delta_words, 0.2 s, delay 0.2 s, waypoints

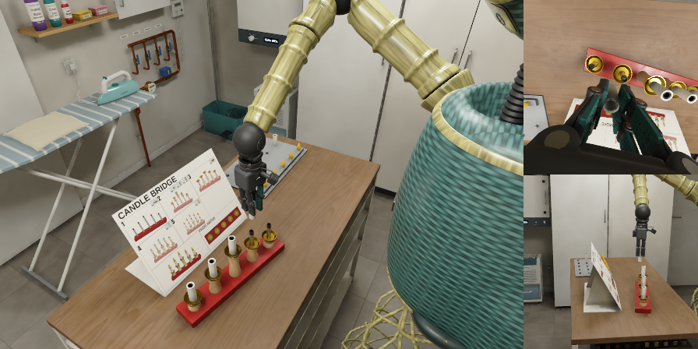R -37 713 801, 0 100 1, -69 1 -72, 18. Base. Camera 947, -1 60 80, 100 1 0

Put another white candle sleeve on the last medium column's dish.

R left 2 down 10 near 30 tipaway 0 close 18 B500500500
